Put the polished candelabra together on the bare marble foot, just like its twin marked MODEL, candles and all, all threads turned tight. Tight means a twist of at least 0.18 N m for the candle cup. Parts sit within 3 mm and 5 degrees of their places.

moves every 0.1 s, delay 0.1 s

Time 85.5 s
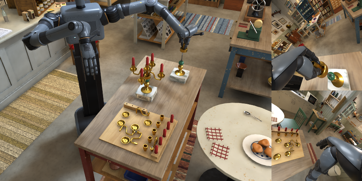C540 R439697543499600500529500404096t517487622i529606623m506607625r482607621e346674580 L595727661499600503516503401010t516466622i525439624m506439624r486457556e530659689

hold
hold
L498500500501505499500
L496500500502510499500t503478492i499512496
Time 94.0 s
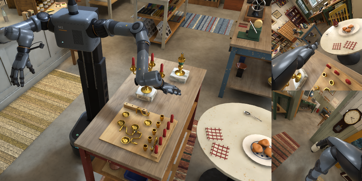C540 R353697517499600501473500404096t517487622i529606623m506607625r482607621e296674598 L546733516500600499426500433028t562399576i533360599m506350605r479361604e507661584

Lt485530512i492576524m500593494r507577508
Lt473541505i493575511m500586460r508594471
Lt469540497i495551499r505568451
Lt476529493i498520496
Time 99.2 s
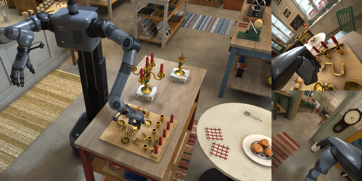C540 R353697517499600501473500404096t517487622i529606623m506607625r482607621e296674598 L506777503517598500402517513000t523456581i523453624m506456575r487460567e495676569

L486491510504520509500
L487492509503515507500
L489494507502510504500
L494497504501505502500
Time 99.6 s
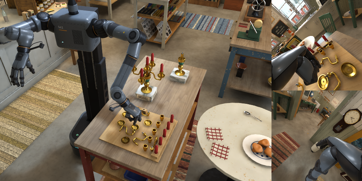C540 R353697517499600501473500404096t517487622i529606623m506607625r482607621e296674598 L500774508507600502408506539000t523456581i523453624m506456575r487460567e503668578

L498499501
hold
hold
hold
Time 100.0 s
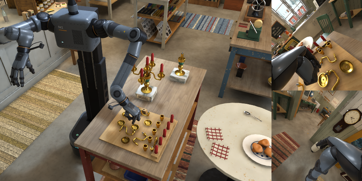C540 R353697517499600501473500404096t517487622i529606623m506607625r482607621e296674598 L499773508506600502409505542000t523456581i523453624m506456575r487460567e504667579

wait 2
L500501501
hold
L500500500
hold
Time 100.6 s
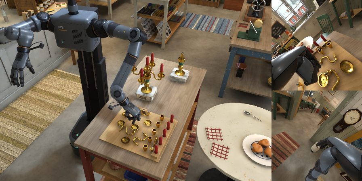C540 R353697517499600501473500404096t517487622i529606623m506607625r482607621e296674598 L499773508506600503409505541000t523456581i523453624m506456575r487460567e504667579

hold
Lt500499502i500497501m500500501
Lt499501515i501483504m500499511
Lt497517536i504462504m500490531
Lt494546540i505452500m500462546
Lt495552527i504455496m500440537
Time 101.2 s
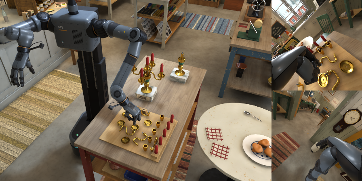C540 R353697517499600501473500404096t517487622i529606623m506607625r482607621e296674598 L499773508506600502409505541000t522458596i525439628m506456587r487460567e504667579

Lm500454520
Lt499520498m500473502
Lm500488499
Lt500504499
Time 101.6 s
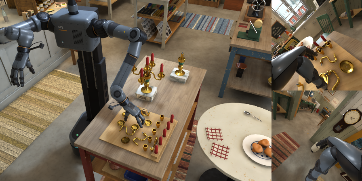C540 R353697517499600501473500404096t517487622i529606623m506607625r482607621e296674598 L499773508506600502409505541094t517509623i529395624m506401626r487460567e504667579

hold
Lt500499500i500502500m500502500
L500506500t500493502i499507501m500509500
L500515500t500487502i499512501m500512500
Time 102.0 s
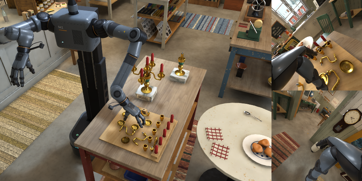C540 R353697517499600501473500404096t517487622i529606623m506607625r482607621e296674598 L499773508506600502409505541096t517513622i529395624m506394624r487460567e504667579

L499522500t500486501i499514500m500512500
L499525499i499513500m500512500
L499521499t500495500i499512500m500512500
L499514500500500500500i499513500m500512500
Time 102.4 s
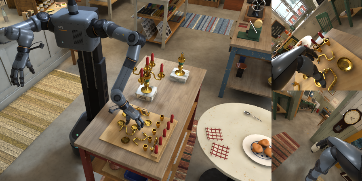C540 R353697517499600501473500404096t517487622i529606623m506607625r482607621e296674598 L499782508506600503409505541073t517499625i527411624m506408625r487460567e502672576

L500507500t499498498i499512500m500512500e496501496
Lt500492499i499512500m500512500
Lt500490500i500505500m500510500
Lt500489500i500504500m500505500
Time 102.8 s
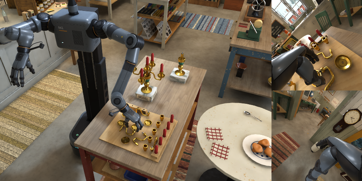C540 R353697517499600501473500404096t517487622i529606623m506607625r482607621e296675598 L499786508506600503409505542053t517494624i526425625m506423625r487460567e500674574

Lt500489500m500503500
Lt500493500i500500501m500501500
Lt500496499i500504499m500504499r500500499
Lt500498500i500501500m500501500r500501500e504504503
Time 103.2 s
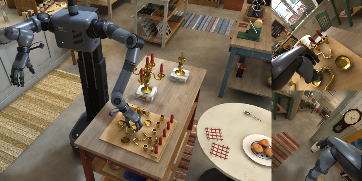C540 R353697517499600501473500404096t517487622i529606623m506607625r482607621e296675598 L499786508506600503409505541036t517482624i526429625m506429625r487460567e500674574

L499500500t500497500i500502500m500501500r500501500e506509506
Lt500490498i500504499m500504499r500500498e507511507
Lt500498500i500499500m500499500r500499500
Re499500500 Le508511510
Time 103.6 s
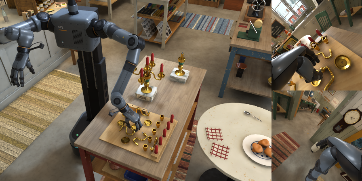C540 R353697517499600501472501404096t517487622i529606623m506607625r482607621e296675598 L499786508506600503409505541030t517477623i526431625m506431624r487460566e502677576

Lt500503501e509516512
Lr500500501e507514510
hold
hold
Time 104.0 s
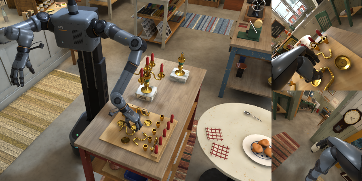C540 R353697517499600501473500404096t517487622i529606623m506607625r482607621e296674598 L499786508506600503409505541031t517477623i526429625m506430624r487459567e505682580

hold
hold
hold
L500505500
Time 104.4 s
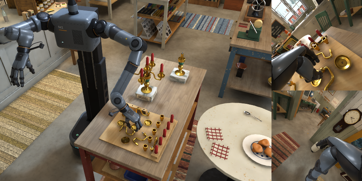C540 R353697517499600501473500404096t517487622i529606623m506607625r482607621e296674598 L499786508507600503409505541031t517477623i526429625m506430624r487459567e505682580

L500511500
L500515500
L500516500
L500513500
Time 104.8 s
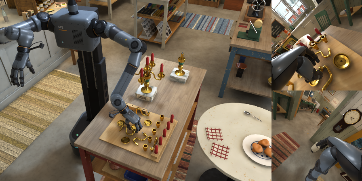C540 R353697517499600501473500404096t517487622i529606623m506607625r482607621e296674598 L499790508506600503409505541031t517477623i526429625m506430624r487459567e504685579

L499509500
L500504501
L500501501
hold
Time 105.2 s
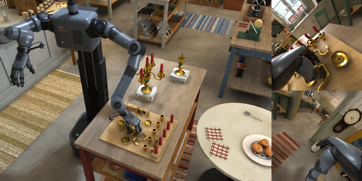C540 R353697517499600501473500404096t517487622i529606623m506607625r482607621e296674598 L499794508506600503409505541031t517477623i526429625m506430624r487459567e503688578

L500500500
hold
hold
L499500500
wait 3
Lt500495500i500505500m500504500
hold
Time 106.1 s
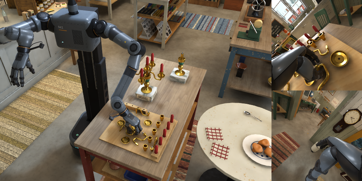C540 R353697517499600501473500404096t517487622i529606623m506607625r482607621e296674598 L498795508506600503409505541031t517477623i526429625m506430624r487459567e503688578

Lt500495500i500505500m500504500
Lt500496500i500505500m500504500
Lt500496500i500505500m500504500
Lt500496500i500505500m500504500
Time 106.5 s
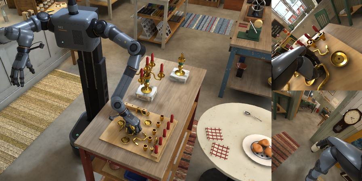C540 R353697517499600501473500404096t517487622i529606623m506607625r482607621e296674598 L498794508506600503409505541021t517472624i525435625m506434624r487459567e503688578

Lt500496500i500505500m500505500
Lt500501500i499505500m500499500
Lt500492498i500504499m500503499r500500499
Lt501483495i499507497m500507497r500500497
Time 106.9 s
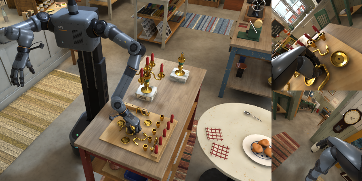C540 R353697517499600501473500404096t517487622i529606623m506607625r482607621e296674598 L499794508507600503409505541015t517470624i525440625m506438625r487459567e503688578

Lt502479493i499508496m500509496
Lt502484495i499507497m500507497r500500497
Lt502484495i499509497m500508497r500500497
Lt502484495m500508497r500500497
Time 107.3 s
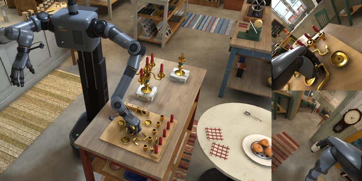C540 R353697517499600501473500404096t517487622i529606623m506607625r482607621e296674598 L498795508506600503409505541011t517467623i525440624m506438624r487459564e503688578

L500495500i499510497r500500497
L500487500t502483494m500508497r500500497
L501476500t502482494
L503465499501501500500m500508497r500499497
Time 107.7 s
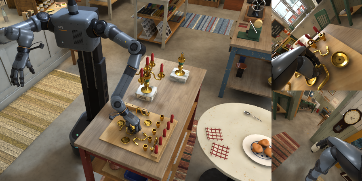C540 R353697517499600501473500404096t517487622i529606623m506607625r482607621e296674598 L498792508507600503409505541011t517467623i525440625m506439624r487459560e504687579

L506455497504506498500t503479492i499511496m500509496
L509446494508511496500t503478492i499512496m500510496
L513442492511515494500t504477491i499513495r500499499
L515441491513517493500t504478492
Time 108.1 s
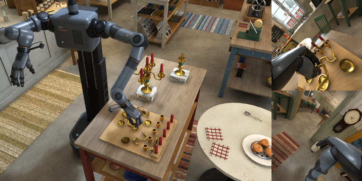C540 R353697517499600501473500404096t517487622i529606623m506607625r482607621e296674598 L501773507510599508413505549010t516467623i525440625m506441623r487458557e508676583

L515441491513518492500r500499499
L516441491512518490500
L516442492512518489500
L516442492511519489500
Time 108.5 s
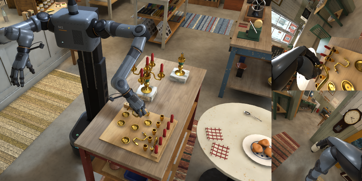C540 R353697517499600501473500404096t517487622i529606623m506607625r482607621e296674598 L508747503527594521430504571010t516466623i525440625m506441624r486457556e510666589

L516443492510519488500
L516443492508519487500
L515445492507517487500
L515449493506516488500
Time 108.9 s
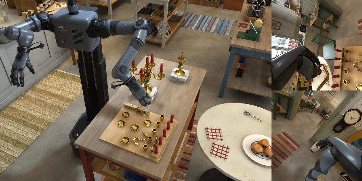C540 R353697517499600501473500404096t517487622i529606623m506607625r482607621e296674598 L516722500549584524453502588009t517466623i525440625m506441624r486457556e512660594

L513454494505513490500
L511461496503510492500
L509468496502506495500
L507475497501503497500
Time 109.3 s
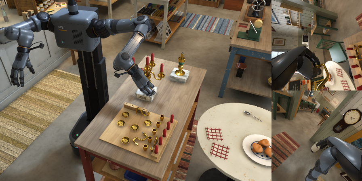C540 R353697517499600501473500404096t517487622i529606623m506607625r482607621e296674598 L522701497565574518472502596009t517466623i525440625m506441624r486457556e513656598

L505484498
L502493499
hold
hold
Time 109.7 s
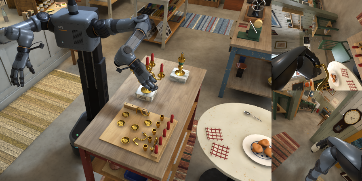C540 R353697517499600501473500404096t517487622i529606623m506607625r482607621e296674598 L525694496568572517474501597009t517466623i525440625m506441624r486457556e513655598

hold
B499500503
B495500513
Li499514495m500507497 B490500527
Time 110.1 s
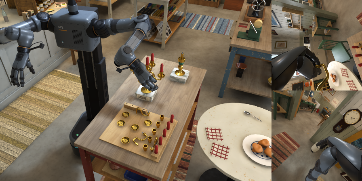C540 R354697517499600501473501404096t517487622i529606623m506607625r482607621e296674598 L525694497568572517474501597009t517466623i525440625m506441624r486457556e513655599

R503499502 L503499503 B485499542
L505499505 B481499553
L505499505 B478499562
R502498503 B476498567
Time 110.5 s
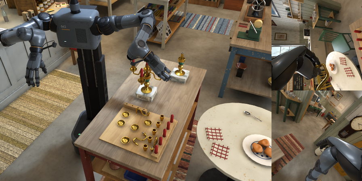C540 R376697519499600501486501401096t517487622i529606623m506607625r482607621e306675592 L548694522565572526461501592009t517466623i525440625m506441624r486457556e520655618

L499499502 B474498573
B473498573
R499499501 B473498571
B474498567
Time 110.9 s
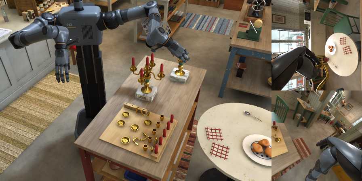C540 R410697528499600500508501400096t517487622i529606623m506607625r482607621e325674584 L577694569557572540442501581009t517466623i525440625m506441624r486457556e529655656

B477499561
B481499552
R497501497 L498499497 B485499541
L498499495 B489499529
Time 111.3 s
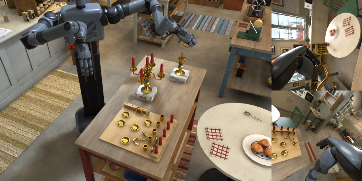C540 R435696542499600500526500403096t517487622i529606623m506607625r482607621e343674581 L593694613549572549428502570009t517466623i525440625m506441624r486457556e529655690

B494500514
R497501498 L498499496
hold
R499501498
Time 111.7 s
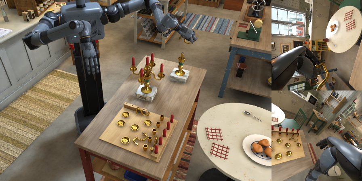C540 R439697545499600500529500404096t517487622i529606623m506607625r482607621e347674581 L594694621547572551426502567009t517466623i525440625m506441624r486457556e528655700

hold
hold
L500500502t505478492m500507498
hold
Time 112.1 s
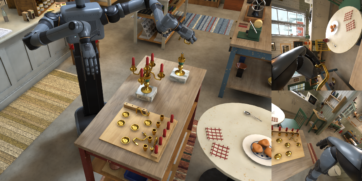C540 R439697545499600500529500404096t517487622i529606623m506607625r482607621e347674581 L594694620548572551426502567009t517466623i525440625m506441624r486457556e528655699

hold
hold
L497496503501502499500
L493495508502504498500
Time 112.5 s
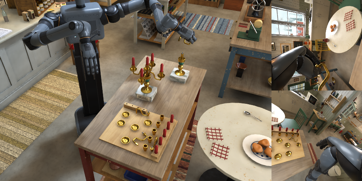C540 R439697544499600500530500404096t517487622i529606623m506607625r482607621e347674581 L594694620548571551426501567009t518466623i525439625m506442624r486457556e528655700

L488505514503510495500
L484519518505517493500t502478491i499516494m500506497
L483528520506521490500
L483532520506524488500
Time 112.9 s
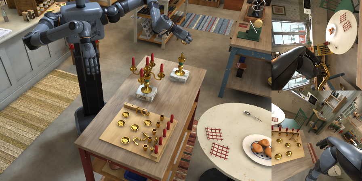C540 R439697545499600500530501404096t517487622i529606623m506607625r482607621e347674581 L590698627564563545440503580009t518466623i525439625m506442624r486457556e524652709

L484535518505525488500
L486536516504525488500
L488535514503525488500
L490536513502524488500
